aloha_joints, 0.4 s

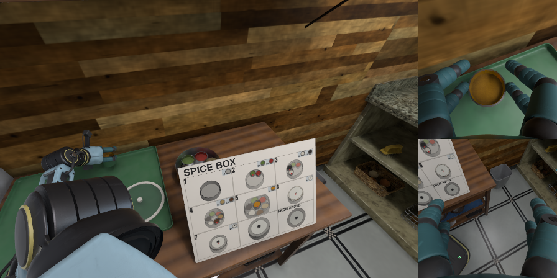R joints 9 55 6 141 -112 80 -82, 442 -199 296, 60 43 -67, 61 -79 4, 112, tips 19 -66 131, 19 66 131, -19 66 131, -19 -66 131. L joints -35 17 73 96 -121 52 -117, 180 733 85, 57 51 -64, 67 -74 0, 46, tips 19 32 131, 19 -31 131, -19 -35 131, -19 35 131. Torso joints 729. Base. Head 45 42. Camera 110 60 636, 52 52 -67, 71 -71 0
[-0.607, 0.291, 1.281, 1.683, -2.119, 0.911, -2.037, 0.42, 0.019, 0.032, 0.131, 0.019, -0.031, 0.131, -0.019, -0.035, 0.131, -0.019, 0.035, 0.131, 0.164, 0.956, 0.100, 2.469, -1.952, 1.393, -1.433, 1.00, 0.019, -0.066, 0.131, 0.019, 0.066, 0.131, -0.019, 0.066, 0.131, -0.019, -0.066, 0.131, 0.729, 0.000, 0.000, 0.000, 0.785, 0.734]

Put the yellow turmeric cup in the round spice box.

[-0.699, 0.360, 1.322, 1.786, -1.849, 1.101, -2.225, 0.44, 0.019, 0.032, 0.131, 0.019, -0.033, 0.131, -0.019, -0.030, 0.131, -0.019, 0.030, 0.131, 0.166, 0.957, 0.100, 2.468, -1.949, 1.395, -1.432, 1.00, 0.019, -0.066, 0.131, 0.019, 0.066, 0.131, -0.019, 0.066, 0.131, -0.019, -0.066, 0.131, 0.728, 0.000, 0.000, 0.000, 0.784, 0.734]
